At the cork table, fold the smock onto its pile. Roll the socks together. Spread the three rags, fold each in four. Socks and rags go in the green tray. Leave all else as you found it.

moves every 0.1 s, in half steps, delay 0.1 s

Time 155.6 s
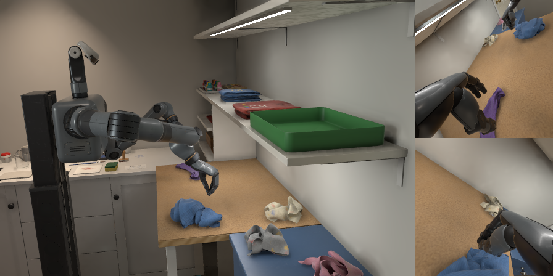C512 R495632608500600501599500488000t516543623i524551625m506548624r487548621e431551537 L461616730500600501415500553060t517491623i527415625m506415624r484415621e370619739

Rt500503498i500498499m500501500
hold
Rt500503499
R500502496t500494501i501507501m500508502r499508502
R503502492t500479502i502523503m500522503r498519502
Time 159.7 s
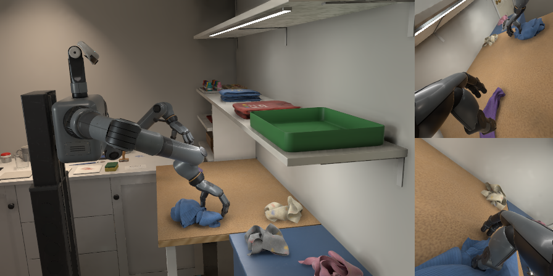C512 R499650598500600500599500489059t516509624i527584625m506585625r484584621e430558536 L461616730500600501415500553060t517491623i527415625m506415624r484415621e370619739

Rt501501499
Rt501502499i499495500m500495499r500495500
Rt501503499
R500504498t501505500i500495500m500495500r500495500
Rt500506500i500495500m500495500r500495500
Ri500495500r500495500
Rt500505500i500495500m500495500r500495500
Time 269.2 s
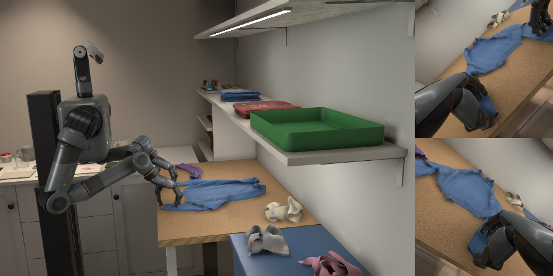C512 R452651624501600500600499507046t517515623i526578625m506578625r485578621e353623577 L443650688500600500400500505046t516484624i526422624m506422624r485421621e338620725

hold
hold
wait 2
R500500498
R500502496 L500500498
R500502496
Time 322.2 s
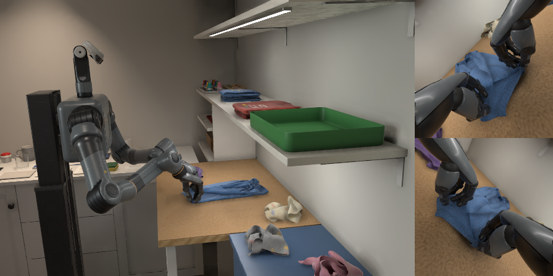C512 R477651635501600500590499543003t517539624i525559625m506556626r487547621e407612548 L472651668500600500401500511011t517461624i526428625m506439624r487452621e383622731

R498504498t500507499 Lt499496500i500499500
Rt501509497i500495499m500496499r500504500 Lt499496500
R500506498t502520491i499488496m500492497 Lt500495500
Rt504529485i499482493m500488496 Lt501492497i500505499m500503499r499486500
Rt504530484i499482492m500488495 Lt503481491i499512498m500507498r499487500
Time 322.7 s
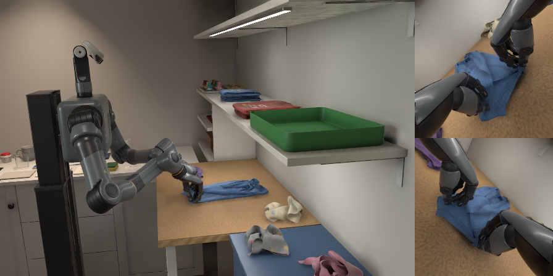C512 R477651634500600500590499543000t517543623i524558625m506558625r487550621e407612548 L472651668500600500401500511006t517455624i526427624m506438624r487452621e383622731

Lt504473485i499518496m500510496
L500506500
R500504498 Lt502486492r500499500
hold
L498506500i499511497
hold
R500506500
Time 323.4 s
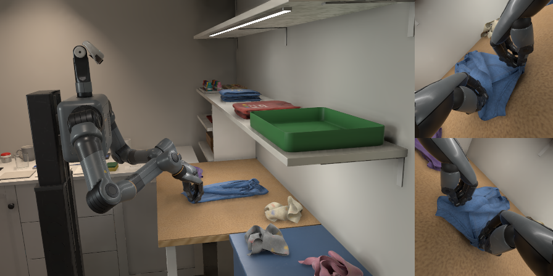C512 R477651634500600500590500543000t516545623i524558625m506558625r487551621e407612548 L472651668500600500401500511000t518440617i525434623m506443623r486440621e383622731

L500506500m500506498
hold
Li499512496
hold
R502504498
hold
hold
R500506500
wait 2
R500500498 L498502500
R498494498 L498496500
R498488498 L496488500
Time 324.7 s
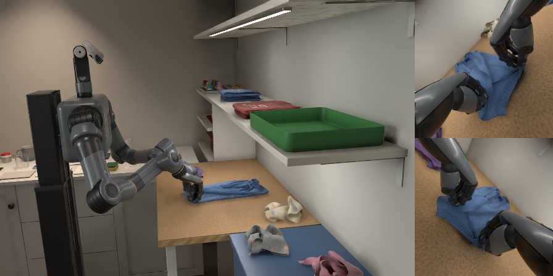C512 R477651634500600500590500543000t516545623i524558625m506558625r487551621e407612548 L472651668500600500401500511000t518440617i525435623m506445623r486440621e383622731

R496480498t505527486 L494478500
R494472498 L494472500
R492466497 L494466500
R494466498 L494466500t499515507i500498502m500499502r500503500
R496480498 L498480500t499514507i500501502m500502502r500505500
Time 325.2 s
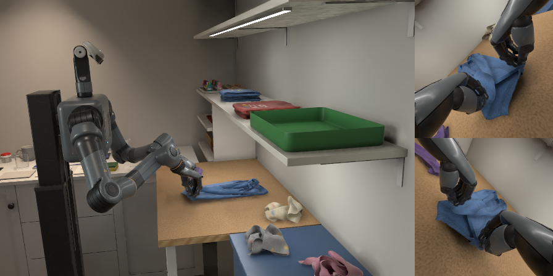C512 R476644634500600500590500543000t516546622i524557625m506558625r487551621e407611547 L470644668500600500401499512000t518440617i525434623m506445623r486440621e384622731

L500494500i500502501r500506500
Lt498512503i499507500m500503501r501506500
Li499507499m500502500
Li499507500
Li499507500
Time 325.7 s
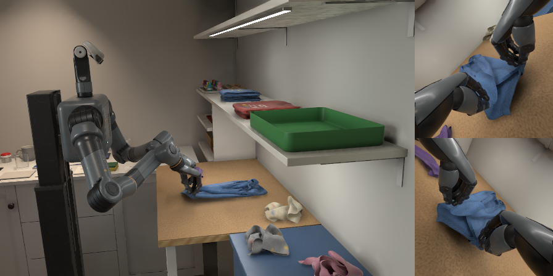C512 R475642634500600500590500543000t516546622i524557625m506558625r487551621e408610546 L470642668499600500401499512000t518452623i525439625m506449625r487448621e385622731

Li499506500
Lt499501500i499506499
Lt499498499i500504498m500501500
Li500502499m500500499
Li500502499m500500499
Lt500497499
L500500502500502500500t499500500i500501499m500498501r500498500
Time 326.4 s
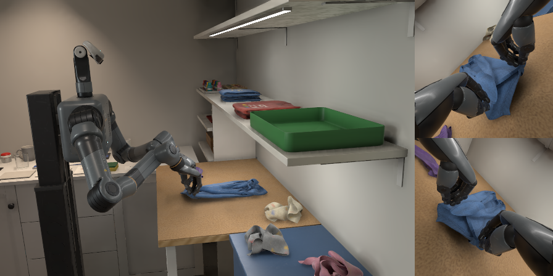C512 R475642634500600500590500543000t516546622i524557625m506558625r487551621e408610546 L470642668499600500401499512000t518456623i524444625m506450624r487448621e385622731

L500500504500506500500t499512501i501490500m500491501r499491501
L500500504500512500500t499527502i502480501m500474502r498474501
L502500506500518500500t500530501i502477501m500471501r497472500
L501498508500524500500t500523499i502482499m500479499r498480499
L501498508498530500500i501490499m500489499r499491499
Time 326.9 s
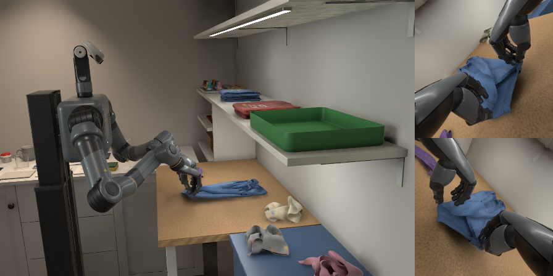C512 R475642634500600500590500543000t516546622i524557625m506558625r487551621e408610546 L470642669499600501402499518024t517472625i526431626m506433626r486432623e384621733

L503500508498532500500m500496499r500496499
L504500506498534500500
L502498504500534500500
L502498504500534500500
L504498502498534500500
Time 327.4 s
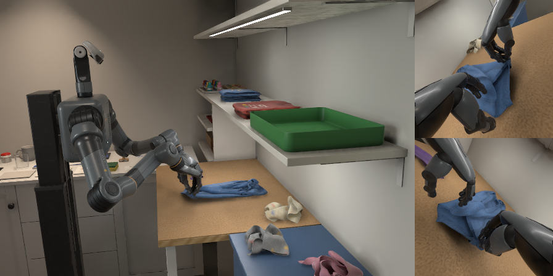C512 R475642634500600500590500543000t516546622i524557625m506558625r487551621e408610546 L471642670500600500411500546055t517489623i527417625m506417624r484417621e386616741

L504500502498534500500
L504500502500532500500
L504500500500532500500
L504502500498534500500
L504502498498534500500
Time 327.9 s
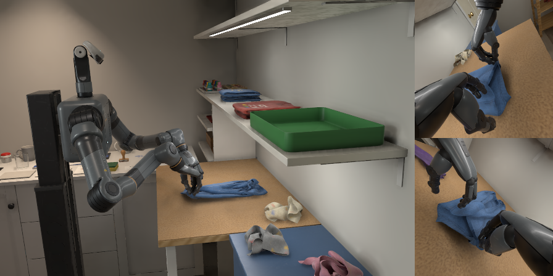C512 R475642634500600500590500543000t516546622i524557625m506558625r487551621e408610546 L472642671500600501433500574056t517489623i527417625m506417624r484417621e390610747

L504506496500534500500
L505512492500532500500
L505518490500528500500
L503526492500520500500
L500530496500510500500
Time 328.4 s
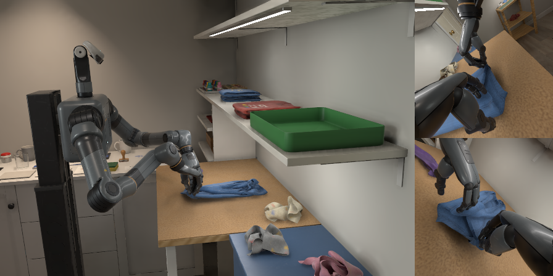C512 R475642634500600500590500543000t516546622i524557625m506558625r487551621e408610546 L473645670500600500459500591056t517489623i527417625m506417624r484417621e396605748

L498524500
L498516500
L500508500500500500500
L500502500
hold
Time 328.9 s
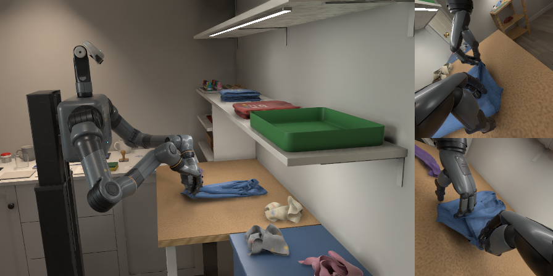C512 R475642634500600500590500543000t516546622i524557625m506558625r487551621e408610546 L473650669500600500463500593056t517489623i527417625m506417624r484417621e397606747

hold
hold
L500504500
L500506500m500500501
L498508500
hold
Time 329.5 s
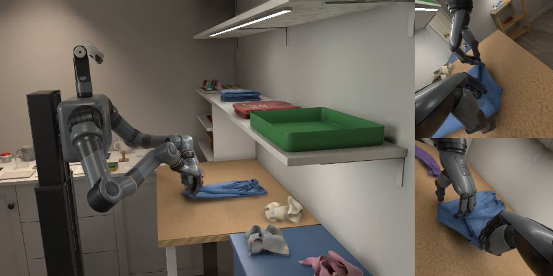C512 R475642634500600500590500543000t516546622i524557625m506558625r487551621e408610546 L473651669501600500463500593055t517489623i527417625m506417624r484417621e397606747

hold
L500508502
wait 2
Lt500494500i500505500m500505500r500505500
hold
Lm500505500r500505500
